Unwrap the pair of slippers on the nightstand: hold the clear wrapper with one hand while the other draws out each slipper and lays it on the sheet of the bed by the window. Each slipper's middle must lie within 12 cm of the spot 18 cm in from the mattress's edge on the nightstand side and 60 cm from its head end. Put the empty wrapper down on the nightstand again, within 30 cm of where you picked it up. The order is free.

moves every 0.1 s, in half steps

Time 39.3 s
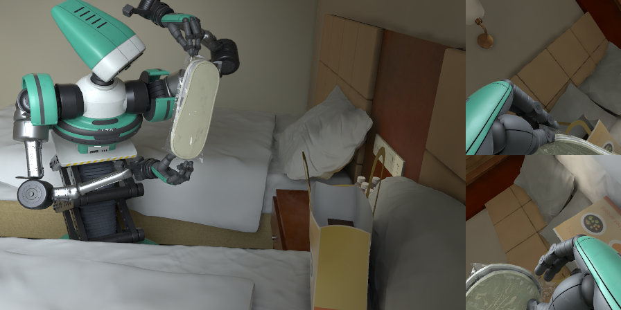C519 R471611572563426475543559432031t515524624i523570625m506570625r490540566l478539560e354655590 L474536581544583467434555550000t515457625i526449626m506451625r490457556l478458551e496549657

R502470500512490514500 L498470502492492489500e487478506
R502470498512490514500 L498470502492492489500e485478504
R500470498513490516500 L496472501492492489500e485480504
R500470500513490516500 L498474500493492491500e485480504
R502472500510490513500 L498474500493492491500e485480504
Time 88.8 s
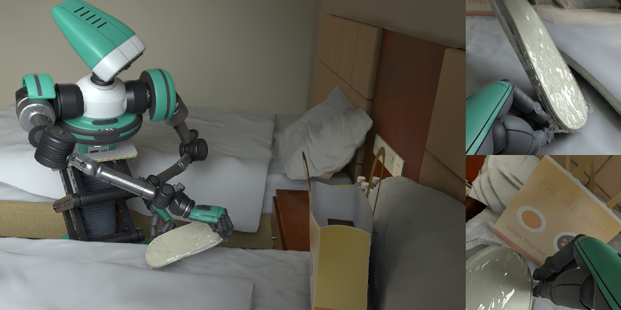C519 R504667558546588497588453493000t514544625i526551626m506546625r490543556l478542551e382605563 L447692588476571433406500534000t515456624i525449626m506453625r490457556l478458551e468652706

R525562504
R521558505499502496500
R517552505
R515550506499500496500
R513544506
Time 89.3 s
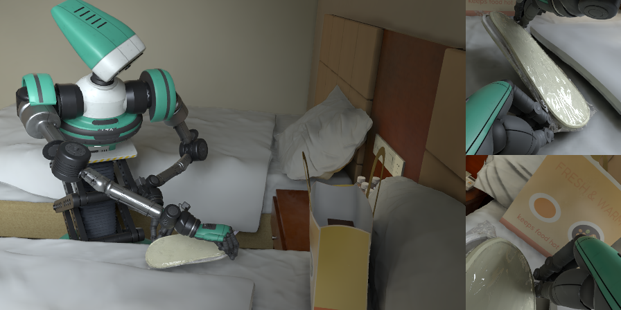C519 R509684560549587497587451493000t514544625i526551626m506546625r490543556l478542551e389619573 L447692588476571433406500533000t515456624i525449626m506453625r490457556l478458551e468652706

R509538507e524524537
R505520503500502498500e516510522
R502506502e507502509
Re503500504
hold
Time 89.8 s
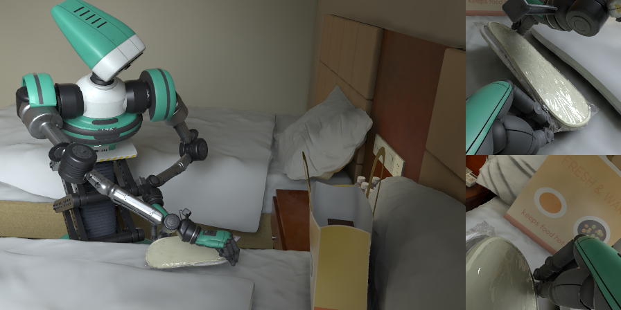C519 R510688561550587496586450493000t514545625i526551626m506546625r490543556l478542551e392622578 L447692588476571433406500533000t515456624i525449626m506453625r490457556l478458551e468652706

hold
R498504500 L494500499
R494512503 L494504499
R492516503
R493516505 L498500500
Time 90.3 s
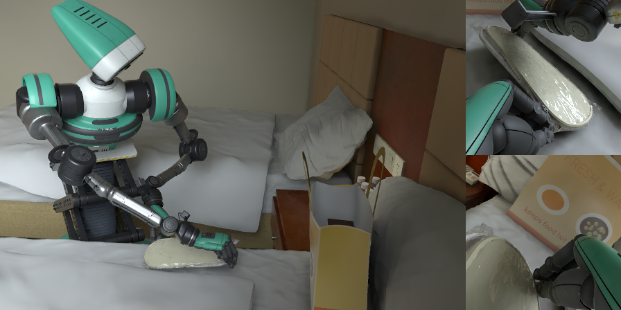C519 R509691561550587496586450493000t514545625i526552626m506546625r490543556l478542551e391624579 L447693588476571433406499534000t515456624i525449626m506453625r490457556l478458551e467652706

R494508503
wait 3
R500500500
Rt504528487i494486494m499493494r500499502l500499501
Rt502501497i499506500m501511500r500497503l501498503
Rt502483500i501518500m501522501r500498508l501498507
